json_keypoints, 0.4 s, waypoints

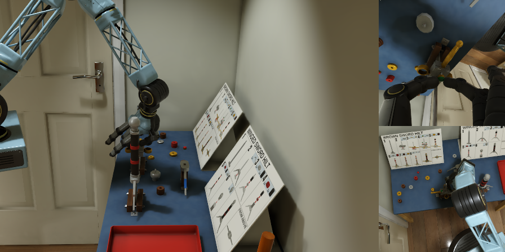R 587 6 121, -7 43 -90, -100 -4 6, 8, tips 0 -19 158, 30 109 169, 0 13 161, -30 109 168. Camera 113 -1361 791, 42 82 -37, 90 -44 4
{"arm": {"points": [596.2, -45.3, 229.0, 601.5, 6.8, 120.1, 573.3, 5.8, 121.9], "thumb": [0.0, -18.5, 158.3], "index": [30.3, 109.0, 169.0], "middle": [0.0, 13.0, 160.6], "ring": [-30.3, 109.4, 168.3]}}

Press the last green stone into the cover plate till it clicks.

{"arm": {"points": [595.8, -45.3, 222.9, 597.4, 6.3, 114.1, 577.5, 5.6, 115.3], "thumb": [0.0, -15.6, 156.5], "index": [30.3, 111.4, 167.3], "middle": [0.0, 8.9, 158.5], "ring": [-30.3, 109.8, 168.0]}}
